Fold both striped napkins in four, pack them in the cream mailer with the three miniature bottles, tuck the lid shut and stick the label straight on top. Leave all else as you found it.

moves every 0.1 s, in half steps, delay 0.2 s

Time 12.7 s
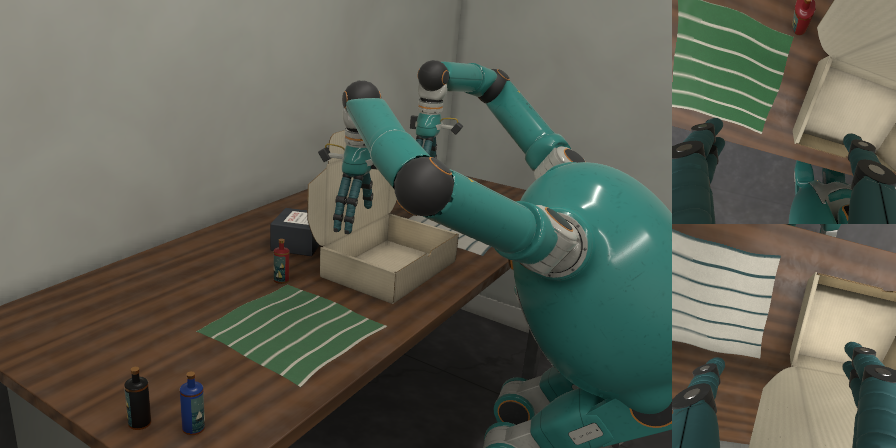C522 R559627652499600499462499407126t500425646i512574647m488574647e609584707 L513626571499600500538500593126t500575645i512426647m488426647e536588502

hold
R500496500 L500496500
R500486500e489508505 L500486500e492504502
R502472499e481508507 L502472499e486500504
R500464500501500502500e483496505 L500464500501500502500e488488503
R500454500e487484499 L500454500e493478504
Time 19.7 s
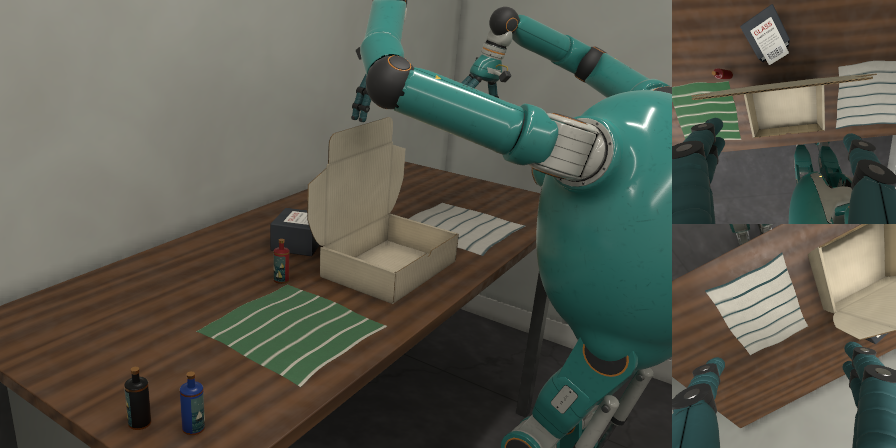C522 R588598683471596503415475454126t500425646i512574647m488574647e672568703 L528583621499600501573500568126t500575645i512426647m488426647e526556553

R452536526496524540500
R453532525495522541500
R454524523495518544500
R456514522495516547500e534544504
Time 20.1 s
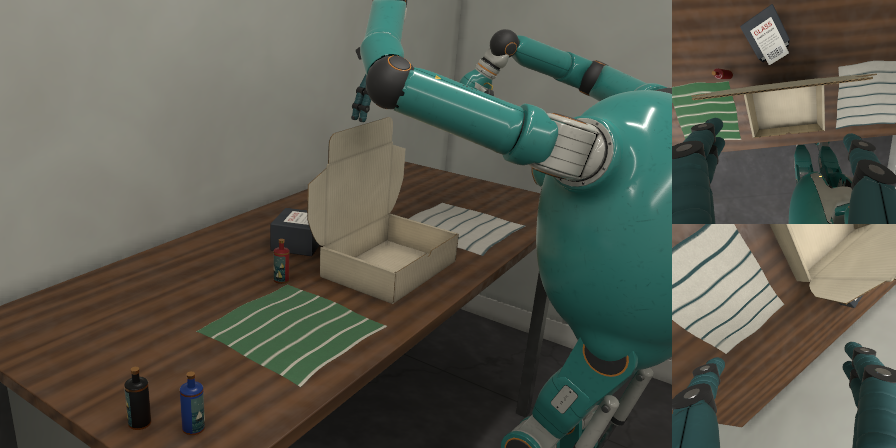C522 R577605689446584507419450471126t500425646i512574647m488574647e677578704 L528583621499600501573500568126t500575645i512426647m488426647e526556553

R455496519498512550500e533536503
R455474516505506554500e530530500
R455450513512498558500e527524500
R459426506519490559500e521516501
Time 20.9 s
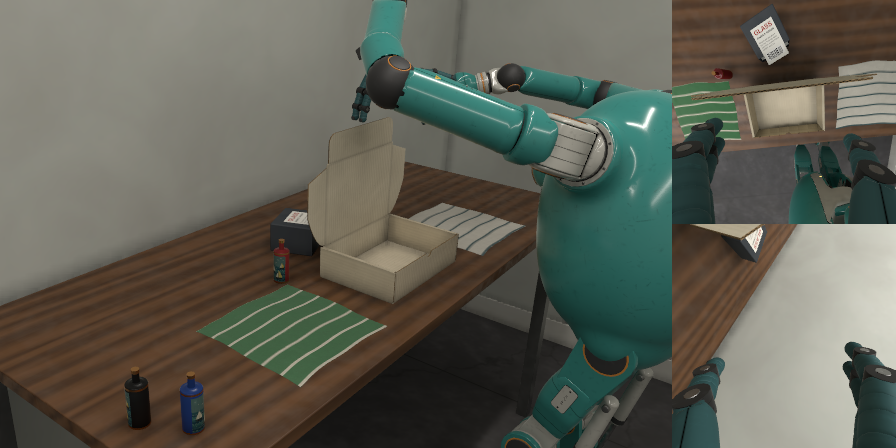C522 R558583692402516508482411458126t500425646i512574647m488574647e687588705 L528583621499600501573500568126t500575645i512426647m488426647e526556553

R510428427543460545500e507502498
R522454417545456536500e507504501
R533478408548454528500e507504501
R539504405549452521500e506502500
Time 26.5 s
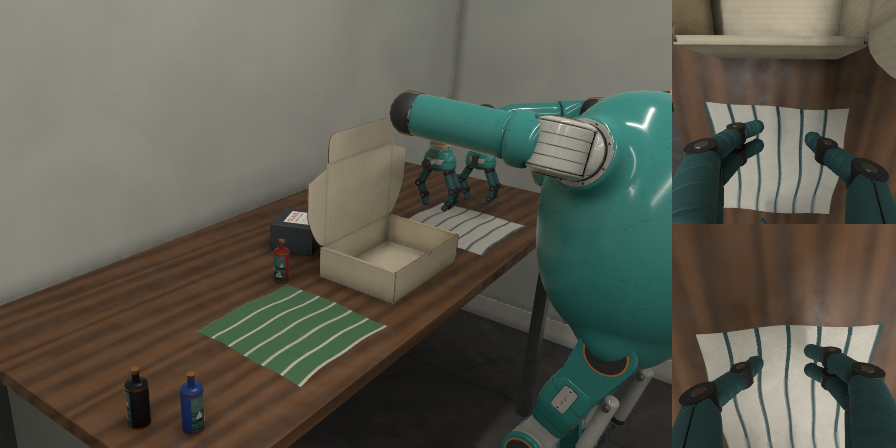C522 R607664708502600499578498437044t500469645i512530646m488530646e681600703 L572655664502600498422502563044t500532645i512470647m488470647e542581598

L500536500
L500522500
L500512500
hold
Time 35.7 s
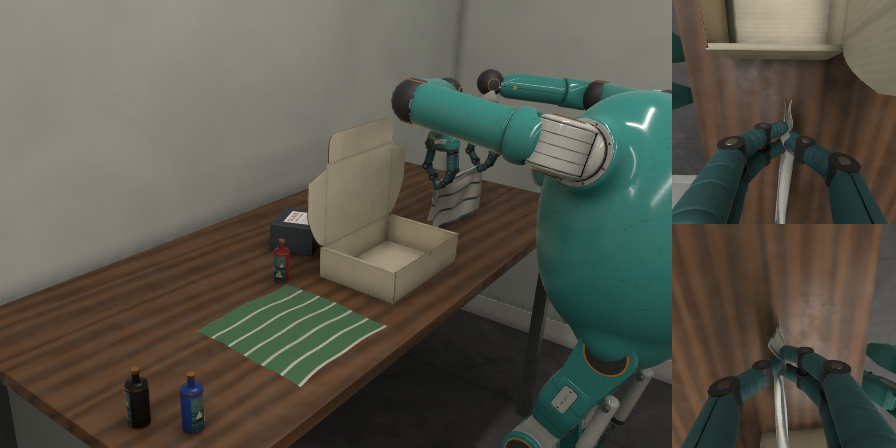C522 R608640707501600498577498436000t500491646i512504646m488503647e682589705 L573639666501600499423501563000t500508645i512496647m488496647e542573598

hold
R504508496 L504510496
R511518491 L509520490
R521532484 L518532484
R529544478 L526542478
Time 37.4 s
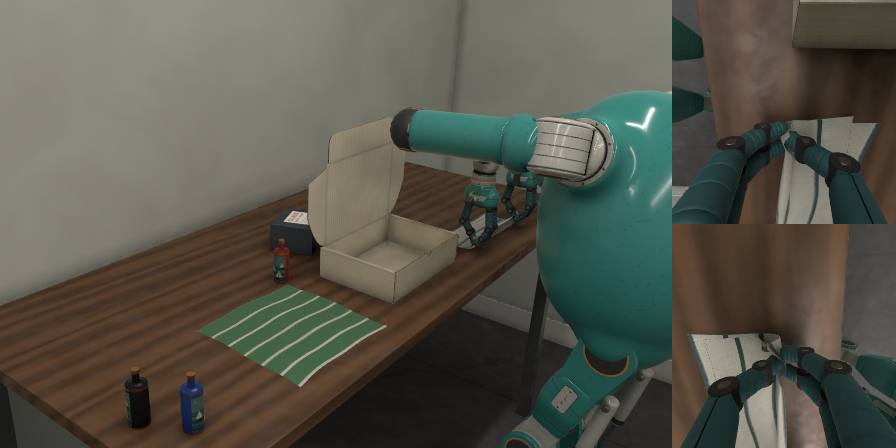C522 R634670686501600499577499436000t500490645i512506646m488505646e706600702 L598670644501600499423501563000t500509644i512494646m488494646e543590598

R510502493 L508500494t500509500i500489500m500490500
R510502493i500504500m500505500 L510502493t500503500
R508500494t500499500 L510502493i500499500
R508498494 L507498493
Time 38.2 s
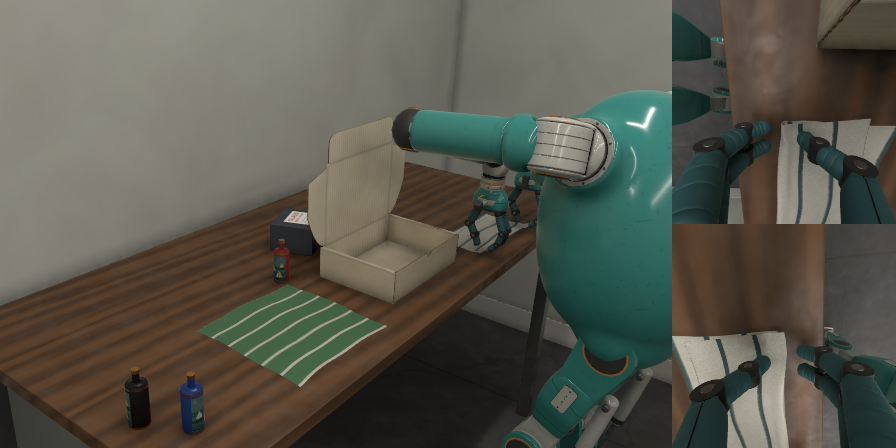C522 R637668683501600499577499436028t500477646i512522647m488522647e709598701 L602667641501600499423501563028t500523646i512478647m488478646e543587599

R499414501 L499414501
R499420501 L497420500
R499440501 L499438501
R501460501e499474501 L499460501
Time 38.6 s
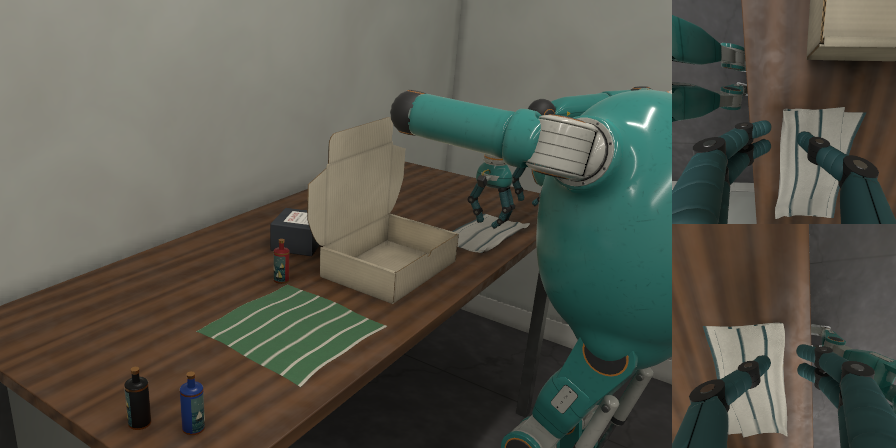C522 R637650683501600499577499436028t500477646i512522647m488522647e710589702 L601650641501600499423501563028t500523646i512478647m488478646e542577597

R501480501e499482501 L500480500
hold
hold
hold
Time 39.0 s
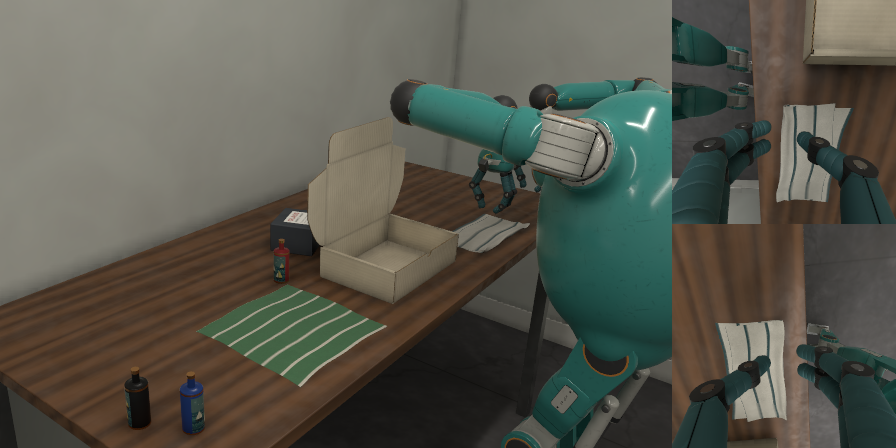C522 R638644684501600499577498436028t500477646i512522647m488522647e710585703 L601644641501600499423501563028t500523646i512478647m488478646e541574597

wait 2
B500503502
B499507504
B499512506
B498517508
B498522511
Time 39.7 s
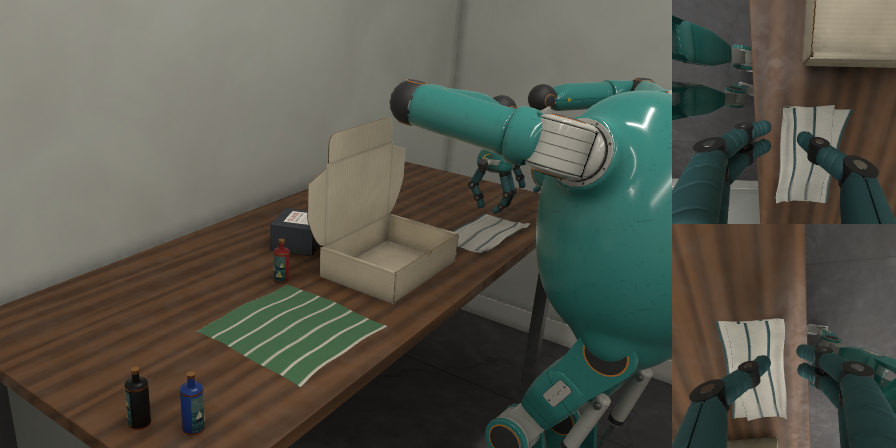C522 R636644682501600498578498437028t500477646i512522647m488522647e706585701 L600644639501600499422501563028t500523646i512478647m488478646e539574593

B497526513
B497529515
B497532516
B496534517
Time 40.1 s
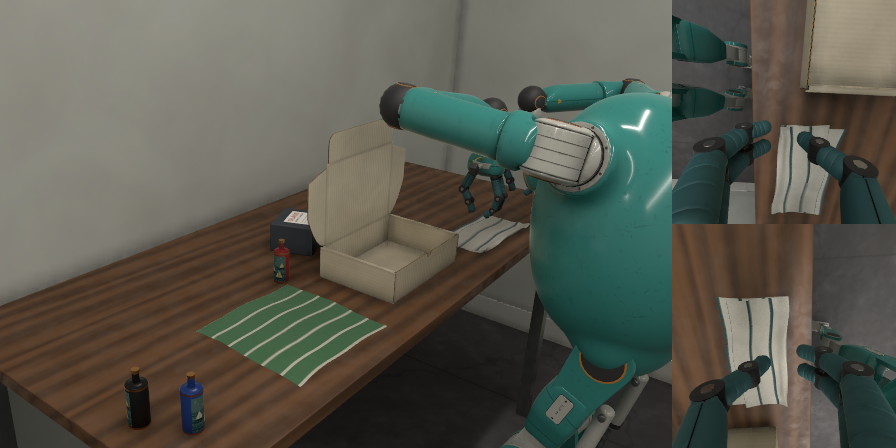C522 R625644674501600498580498440028t500477646i512522647m488522647e694585695 L590644629501600499420501560028t500523646i512478647m488478646e531574581

B496535518
B496535518
B496536518
B496535518
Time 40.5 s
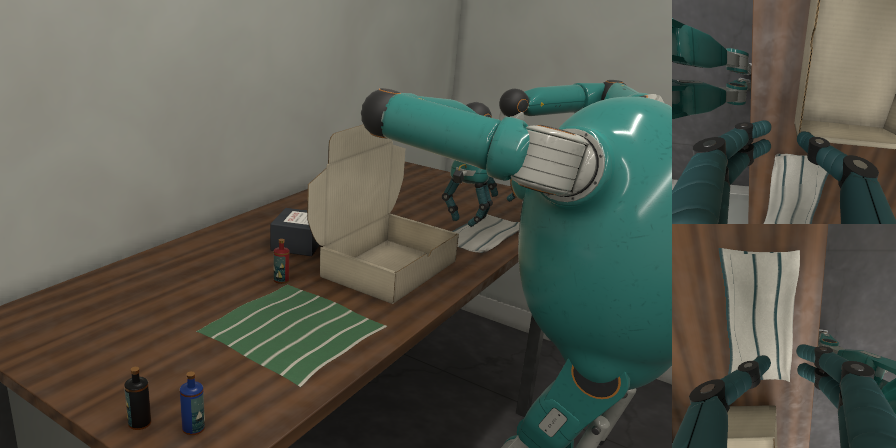C522 R610644660501600499583498444028t500477646i512522647m488522647e678585685 L578644614501600499417501556028t500523646i512478647m488478646e521574562

B496534517
B496532516
B497529515
B497525513
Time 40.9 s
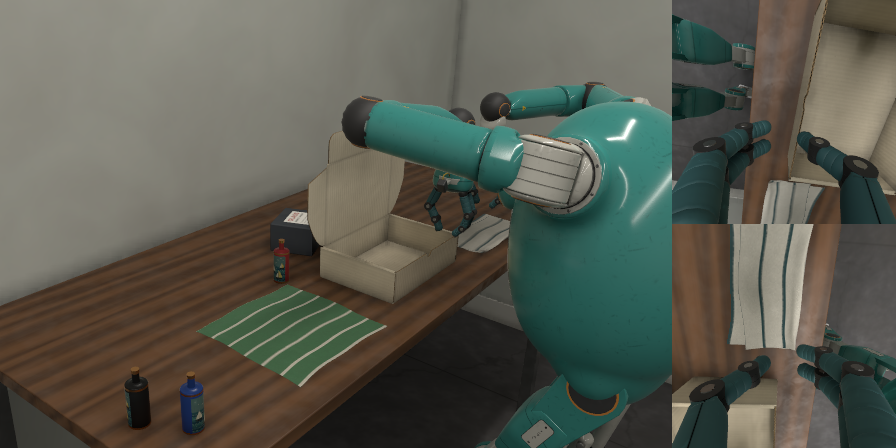C522 R595644646501600499586498449028t500477646i512522647m488522647e662585674 L566644598501600499414501551028t500523646i512478647m488478646e513574543

B498521511
R501500502 B498516508
B499511506
B499507504
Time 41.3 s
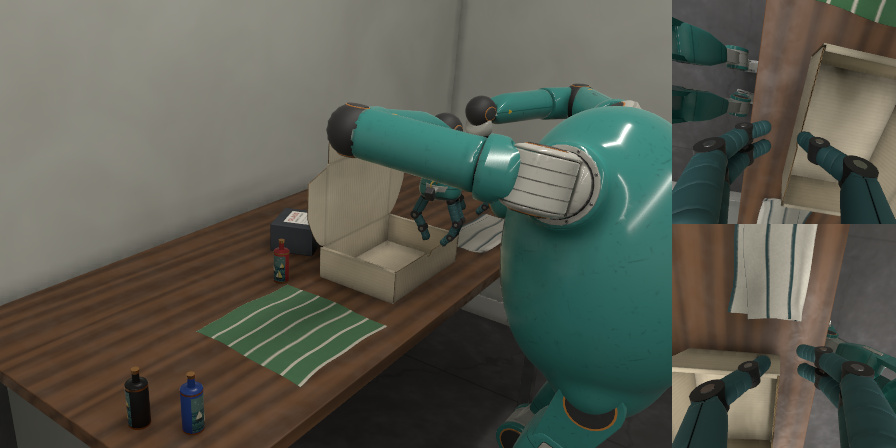C522 R586644635501600499588498452028t500477646i512522647m488522647e652585667 L558644587501600499412501548028t500523646i512478647m488478646e508574531

hold
hold
hold
hold
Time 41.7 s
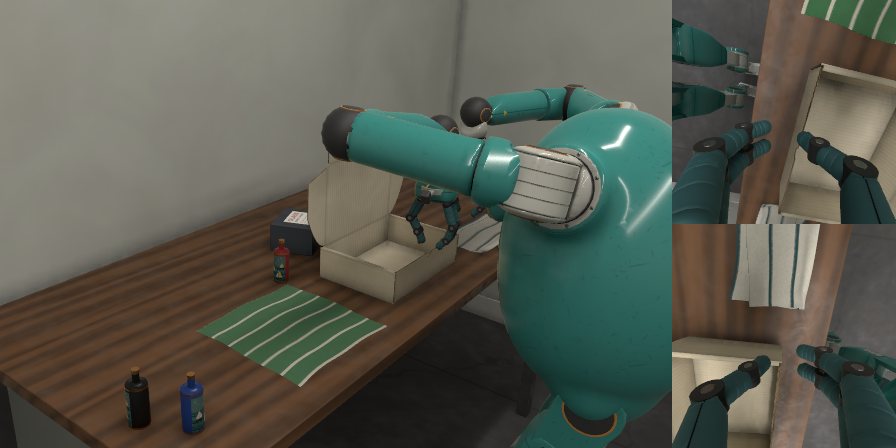C522 R584644633501600499588498453028t500477646i512522647m488522647e651585666 L557644584501600499412501547028t500523646i512478647m488478646e507574529

hold
hold
E512500
E539500
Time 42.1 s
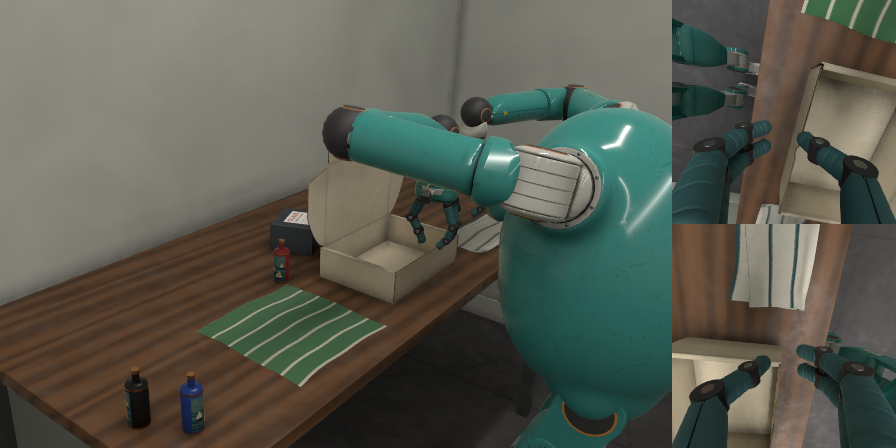C522 R584644633501600499588498453028t500477646i512522647m488522647e651585666 L557644584501600499412501547028t500523646i512478647m488478646e507574529

E570500
E593500
E597500
E579500
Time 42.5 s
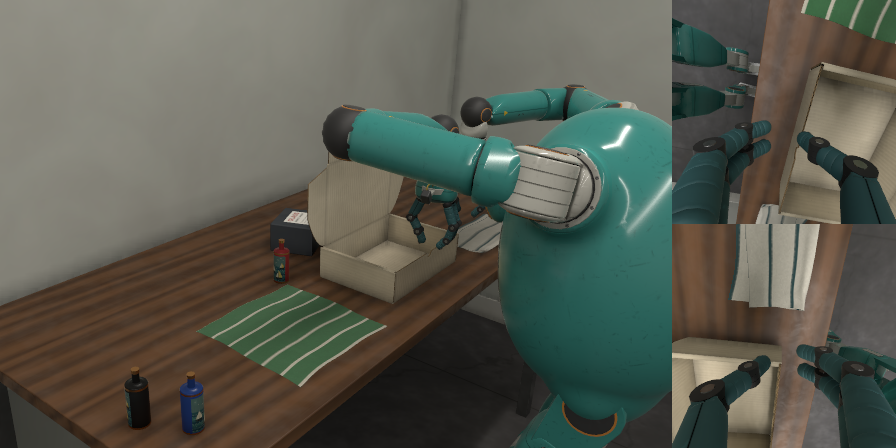C522 R584644633501600499588498453028t500477646i512522647m488522647e651585666 L557644584501600499412501547028t500523646i512478647m488478646e507574529

E548500
hold
hold
hold
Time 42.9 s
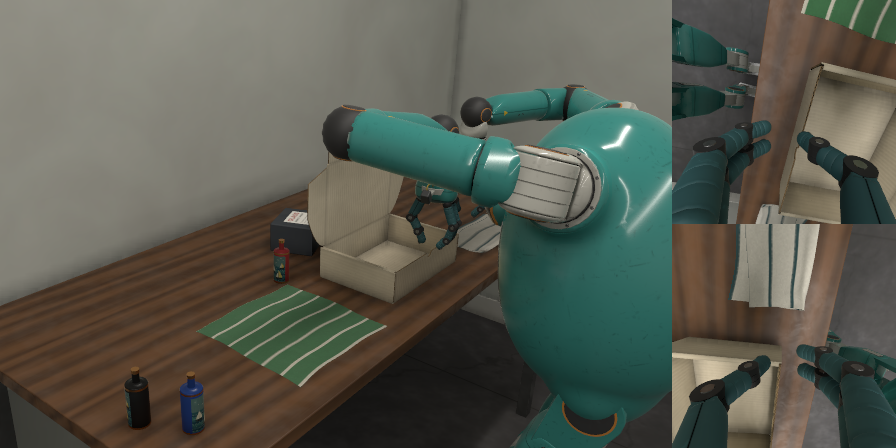C522 R584644633501600499588498453028t500477646i512522647m488522647e651585666 L557644584501600499412501547028t500523646i512478647m488478646e507574529

hold
hold
hold
R485500488t500495500i500506500m500505500 L488500483502500500500t500506500i500494500m500494500
R467502471500502500500t500492500i500508500m500508500 L474500462504498498500t500508500i500492500m500492500
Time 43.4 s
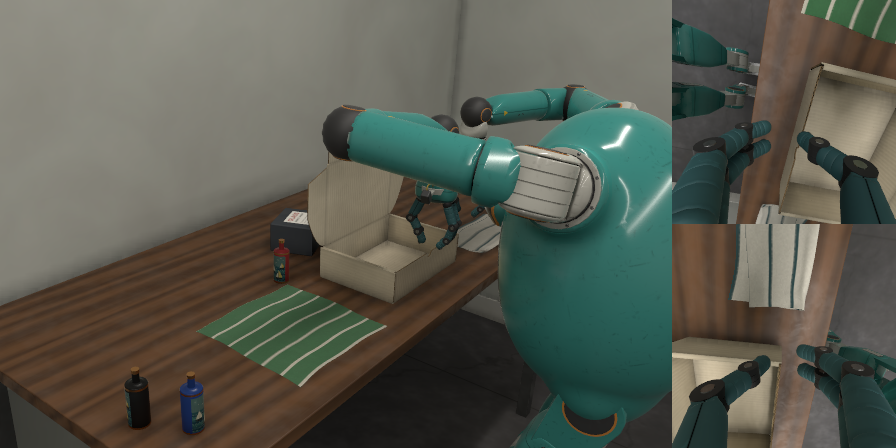C522 R584644633501600499588498453028t500477646i512522647m488522647e651585666 L557644584501600499412501547028t500523646i512478647m488478646e507574529

R441504452500504500500 L451502435506496495500m500493500
R419504436500506500500 L434502410507496493500
R408506425500506500500 L425500395509496491500
R403506419502506500500 L422500391509494491500
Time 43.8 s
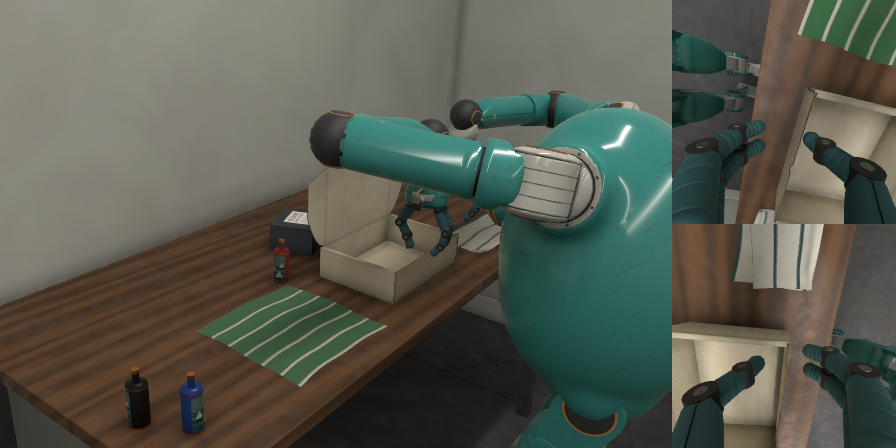C522 R572645623501600498587498451043t500469646i512529647m488530647e634592665 L547644571504600503411502545043t500531646i512471647m488471647e499574510

R403504418502506500500 L422502391509494493500e500486325
R403504419500506500500 L421502394509496493500e523478329
R403506421500506502500 L412502405
R403506420500506502500 L403504420502502498500
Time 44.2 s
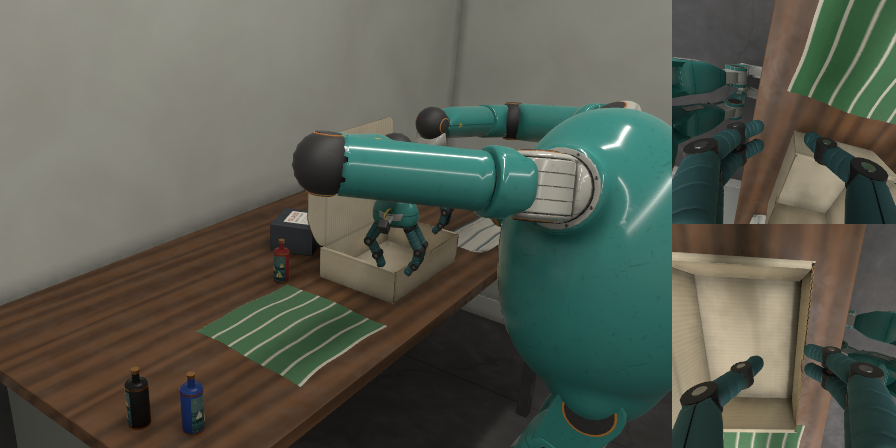C522 R550646605502600499585498447044t500469646i512530647m488530647e606596654 L529645547509599512409503542043t500531646i512470647m488470647e499572471

R403508420500506502500 L391508439498510502500
R401506422500506502500 L378508452492514505500
R401506422500506502500 L373508459491516507500
R401504420500506502500 L374510463491518509500
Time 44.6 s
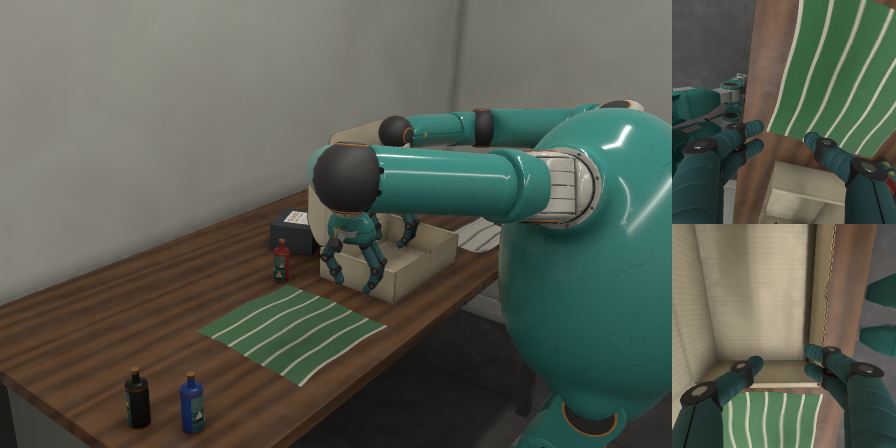C522 R529648587502600499582498443044t500469646i512530647m488530647e584597636 L505646532509599510412503547043t500531646i512470647m488470647e505570454

R403506421500506502500 L376510463491518509500e493504513
R408510425498506502500 L380514464491518509500e490506519
R423522438498506502500 L396524470493514507500
R443536454 L421538478495512507500
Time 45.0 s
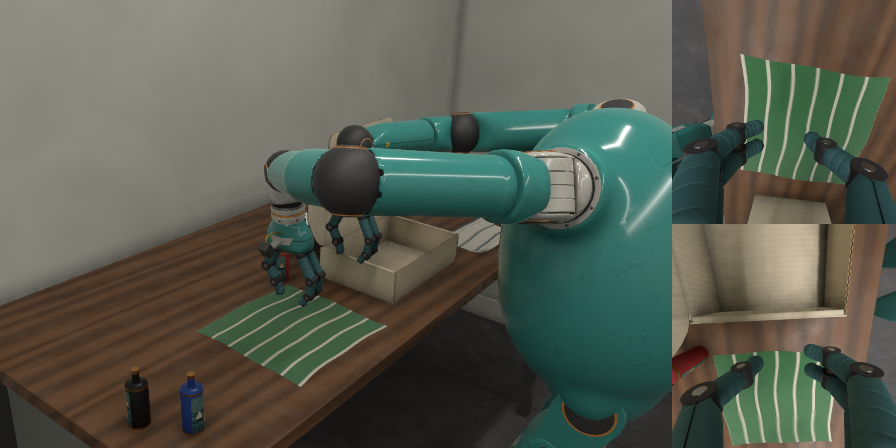C522 R508649569503600499579497439044t500469646i512530647m488530647e570593610 L477648523504600502419502558043t500531646i512470647m488470647e504571455

R467554477500502504500 L455556489
R485564493 L479566496498504504500
R496554500 L494556499
R498534500 L498536502
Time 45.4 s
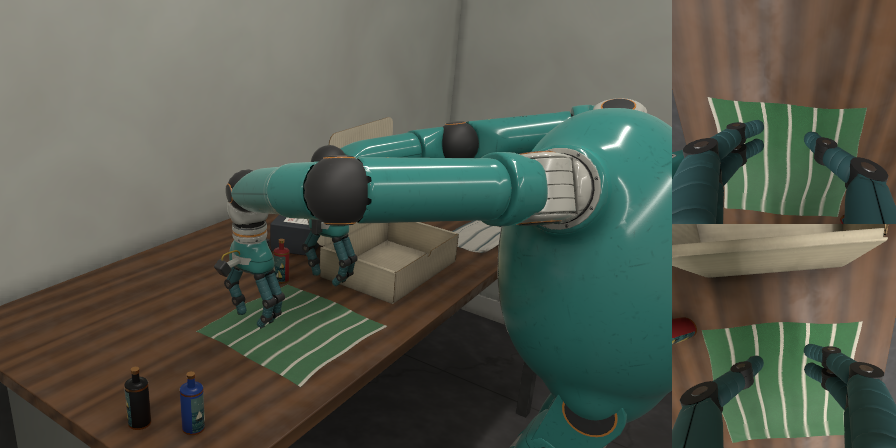C522 R500661563502600499578498437044t500469646i512530647m488530647e567596594 L465660520502600499422502563043t500531646i512470647m488470647e501577460

R500518500 L500518502
L502506500
hold
hold
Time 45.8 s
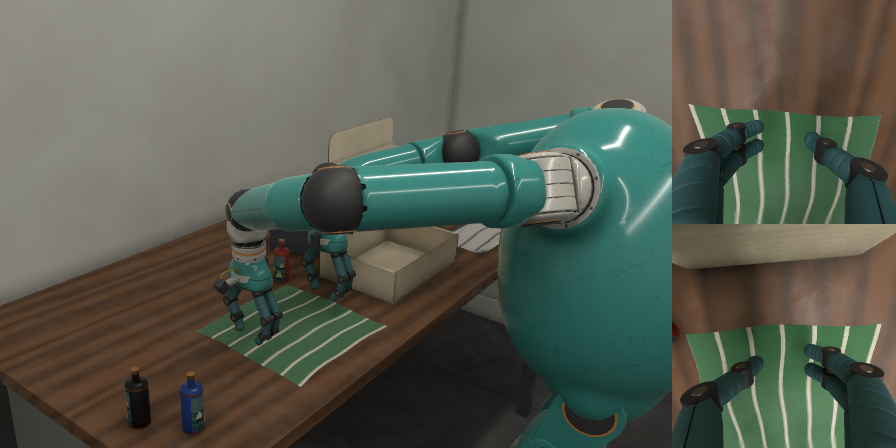C522 R500665563501600499578498437044t500469646i512530647m488530647e567599593 L465665520501600499422502563043t500531646i512470647m488470647e501579460

hold
hold
hold
R500498502 L500498502
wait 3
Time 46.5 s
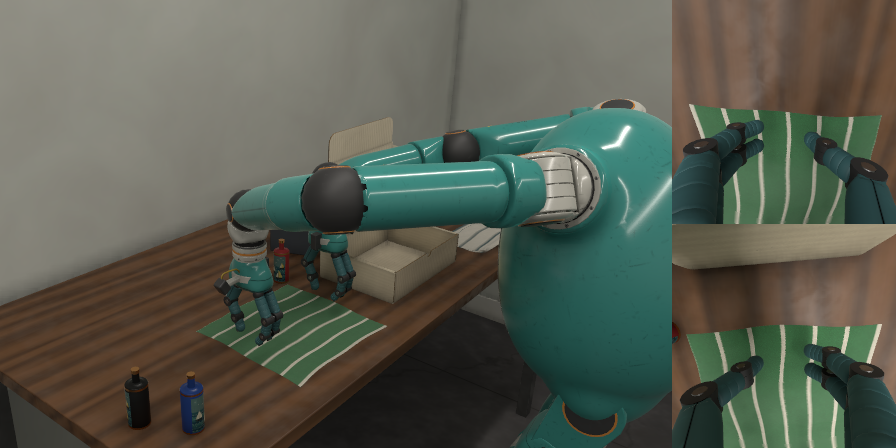C522 R500665563501600499578498437044t500469646i512530647m488530647e567599594 L465665520501600499422501563043t500531646i512470647m488470647e501579460

R500502500 L500502500
R500516500 L500514500
R502528502 L498528500
R502530502 L498530500
R500524502 L498524502498500500500
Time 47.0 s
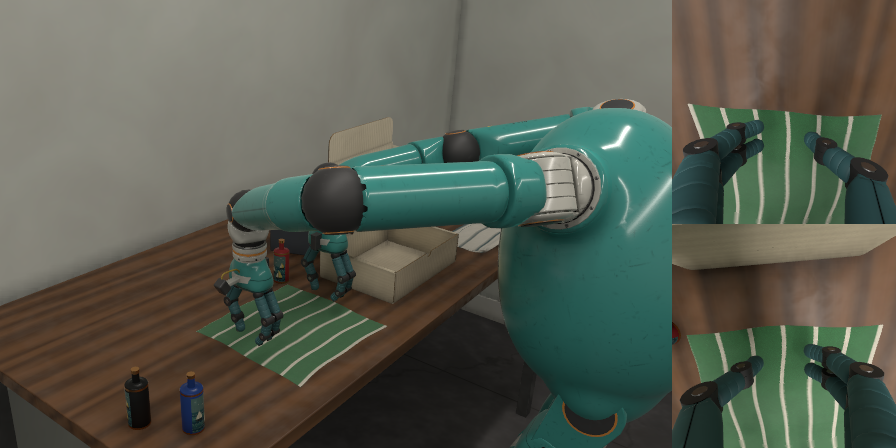C522 R500667563501600499578498437044t500469646i512530647m488530647e567600593 L465667520501600499422501563043t500531646i512470647m488470647e501581461

R500518500 L500518502
R500516500 L502516500
R500510500 L500512498
R500508500 L500508498
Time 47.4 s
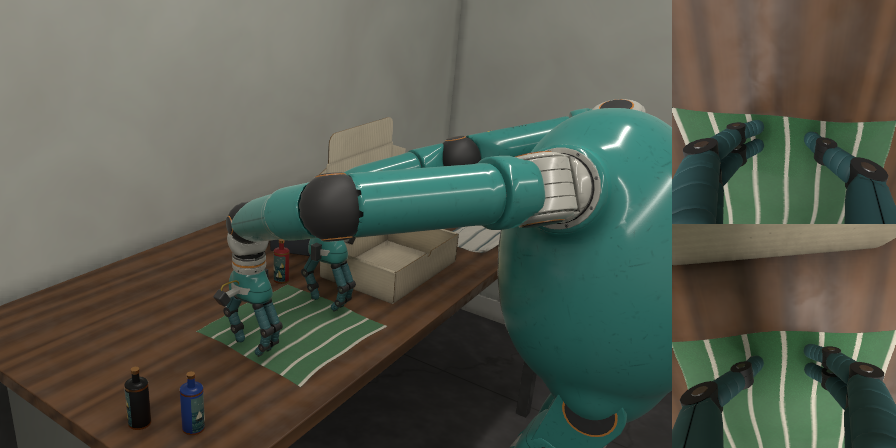C522 R500672563501600499578498437044t500469646i512530647m488530647e568602592 L465672520501600498422502563043t500531646i512470647m488470647e500583463

R500506500 L500506500
R502506500 L500506500
R502508500 L500508500
L502508500
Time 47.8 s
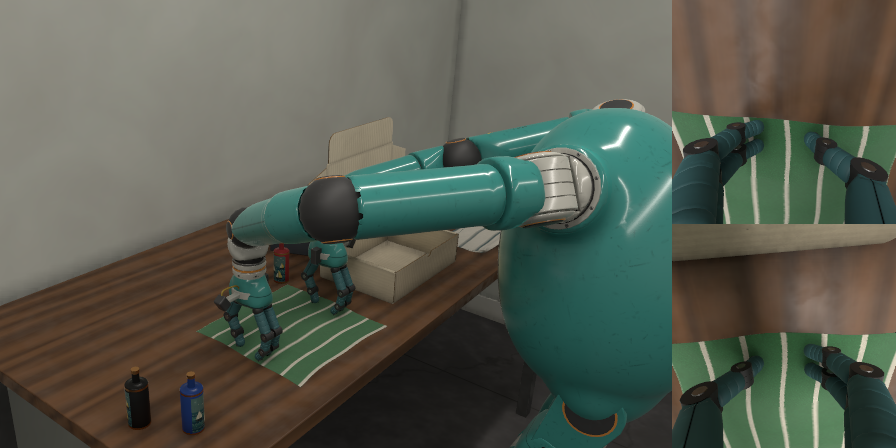C522 R500674563501600499578499437044t500469646i512530647m488530647e568603591 L465673520501600499422502563043t500531645i512470647m488470647e500584463

Ri500501500 L502508500500500498500
Rt500501500 Lt500501500
Lt500502501
hold
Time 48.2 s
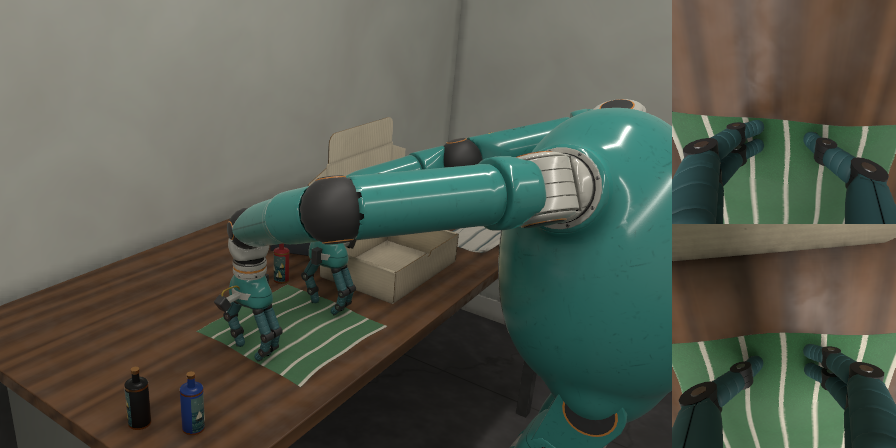C522 R500674563501600499578499437044t500468646i512529647m488530647e568603591 L465674520501600499422501563043t500530645i512470647m488470647e500584463

R500506500t500504500i500496500m500496500 Lt500497501i500504500m500504500
Rt500505500m500495500 Lt500496500i500505500m500505500
R500504500i500495500 L502506500t500496500i500505500m500505500
Rt500505500i500495500m500495500 Lt500495500i500505500m500505500
Rt500505500i500495500m500495500 Li500505500m500505500
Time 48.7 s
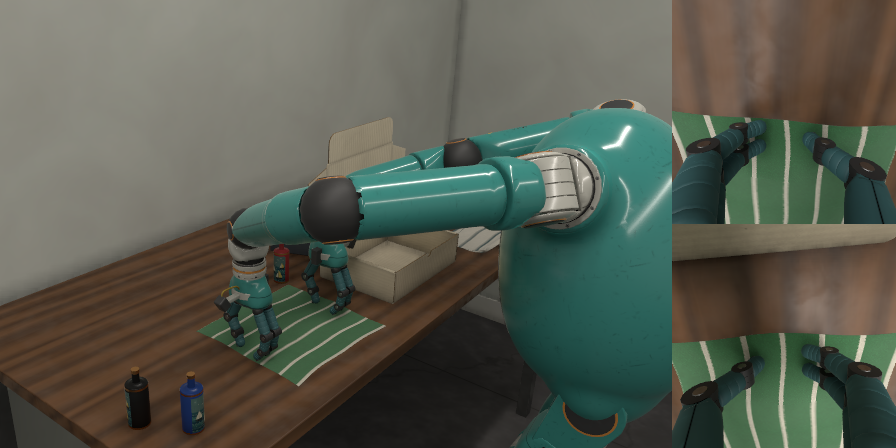C522 R500674563501600499578499437037t500471645i512526646m488526647e568603591 L465674521501600499422501563037t500529645i512474646m488474647e500584463

Rt500505500i500495500m500495500 L502504498t500495500i500505500m500505500
Rt500505500i500495500m500495500 Lt500495500i500505500m500505500
Rt500505500i500496500m500495500 L502506498t500495500i500505500m500505500
Rt500504500i500496500m500495500 Lt500495500i500505500m500505500
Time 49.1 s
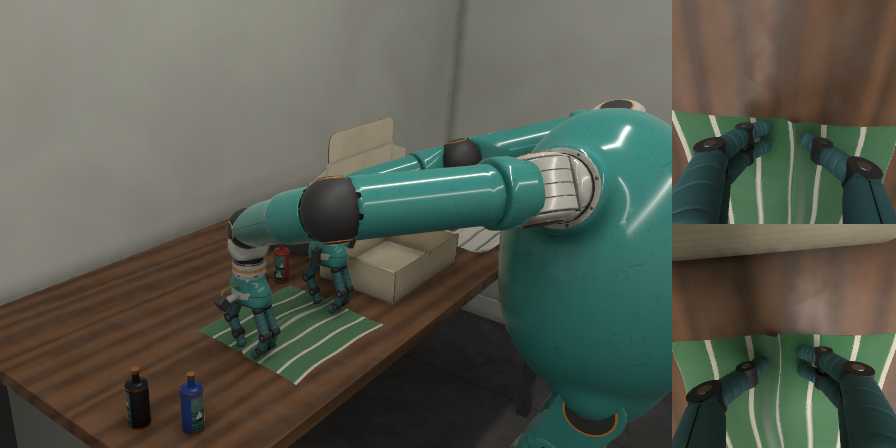C522 R500674563501600499578499437027t500476645i512520646m488521647e568603591 L465674521501600499422501563028t500525645i512480647m488480647e500584463

Rt500504500i500496500m500495500 Lt500495500i500505500m500505500
Rt500504500i500496500m500495500 Lt500495500i500505500m500505500
Rt500504500i500496500m500495500 L504508498t500495500i500505500m500505500
Rt500504500i500496500m500495500 Lt500494500i500505500m500505500
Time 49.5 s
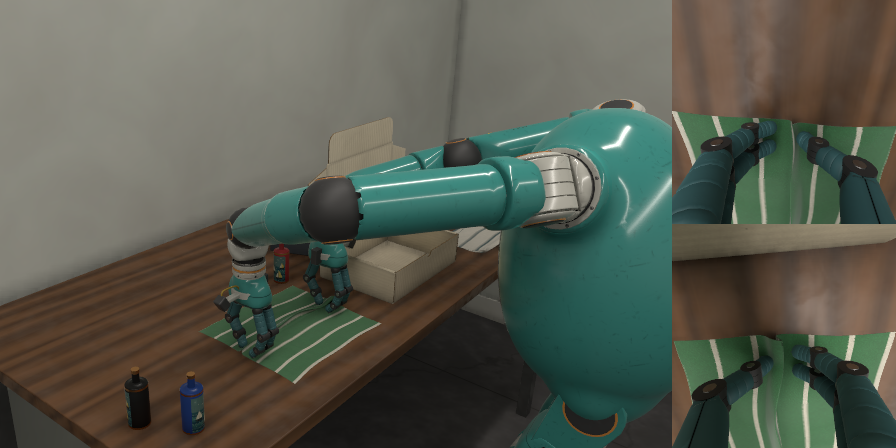C522 R500674563501600499578499437017t500481645i512515646m488515647e568603591 L465674521501600499422501563019t500522646i512486647m488486647e500584463

R500506500t500504500i500496500m500495500 Lt500494500i500505500m500505500
Rt500504500i500496500m500495500 Lt500494500i500505500m500505500
Ri500496500m500495500 Lt500494500i500505500m500505500
Rt500504500i500496500m500495500 Lt500494500i500505500m500505500
